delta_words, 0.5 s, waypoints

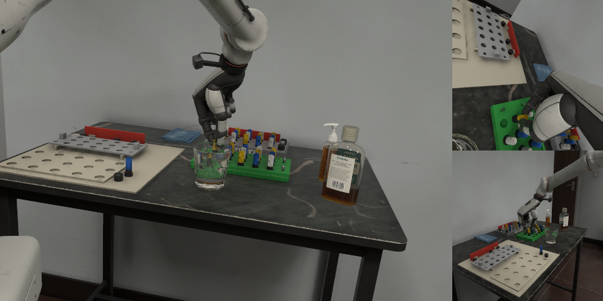R -4 259 1013, 19 98 0, -54 10 84, 1, tips 22 49 176, 23 80 178, 9 62 99, -14 58 88, -30 57 80. Base. Camera 1078, 2 27 96, 100 -9 0

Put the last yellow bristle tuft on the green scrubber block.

R down 6 away 2 tipaway 3 tipright 1 close 1t500504499i500497499m500499500r500500500l500500500
